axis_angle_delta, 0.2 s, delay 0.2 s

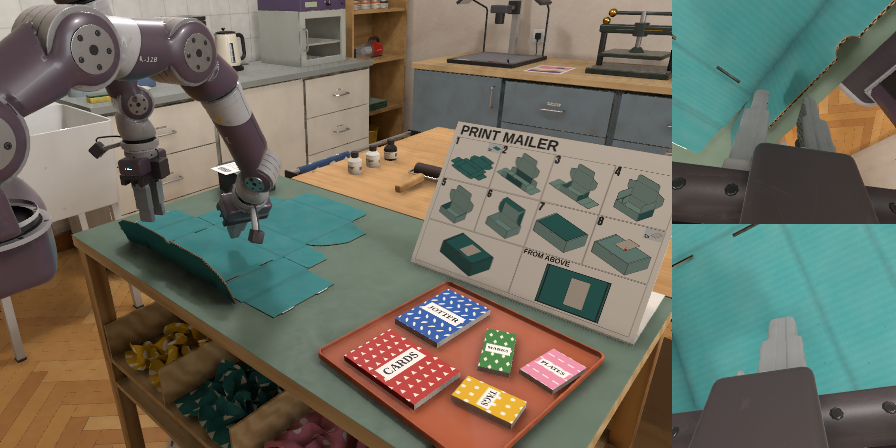R 535 44 47, 10 63 -77, 98 -22 -5, 0. L 399 125 108, 0 -1 -100, -87 -50 0, 27. Base. Camera -44 -846 524, 64 65 -41, 70 -71 -2

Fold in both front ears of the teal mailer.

right position: -0.8 -5.4 4.7; rotation: -0.29 0.62 -0.73 25.1
left position: 0.7 6.1 0.0; rotation: 0.00 -0.02 1.00 48.5; gripper: 4.8
base: 0.0 0.0 0.0
